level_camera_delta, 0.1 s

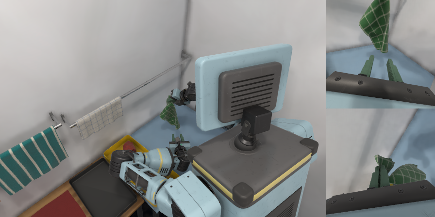R 58 798 884, -58 69 44, 79 60 9, 2. L 102 939 733, -7 26 96, 100 0 7, 36. Base. Camera 1099, 2 70 72, 100 -2 0

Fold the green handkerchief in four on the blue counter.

R498501500500490501502 L496500502500509499500 B500500500
